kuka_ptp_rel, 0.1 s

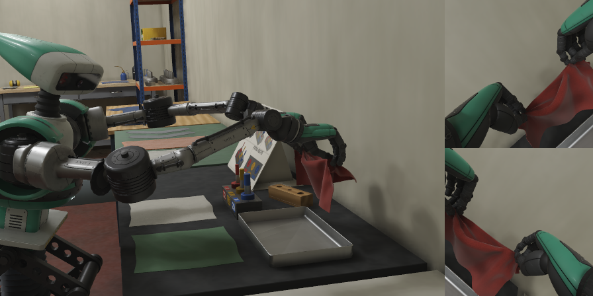R joints 96 32 -64 60 66 -41 8, 803 -169 226, 45 16 -88, 83 29 48, 0, tips 20 55 117, 22 67 126, 5 43 121, -13 51 122, -28 54 109. L joints 110 16 -89 66 40 -55 64, 773 13 227, 47 -2 -88, -88 5 -48, 0, tips 17 -35 124, 21 -49 125, 5 -46 125, -12 -47 122, -28 -49 109. Torso joints 171. Base. Camera 482 -1481 526, 4 98 -19, 100 -5 -5

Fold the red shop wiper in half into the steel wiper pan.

R: PTP_REL {A1 -0.31, A2 0.17, A3 -0.02, A4 0.20, A5 -0.10, A6 0.24, A7 0.06}
R: GRIP(0.4)
L: PTP_REL {A1 -0.24, A2 -0.11, A3 -0.10, A4 0.01, A5 -0.33, A6 0.07, A7 0.32}
